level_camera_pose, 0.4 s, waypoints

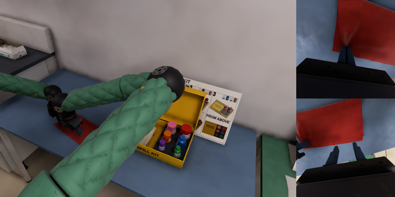R -321 783 716, 8 99 13, 84 0 -54, 44. L -451 850 837, 0 100 0, 84 0 -55, 2. Base. Camera 1634, 4 61 79, 100 -6 0
R420696429508599513584500446044 L387713459500600500584500445002 B500500500

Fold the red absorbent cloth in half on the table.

L385715461500600500584500446024
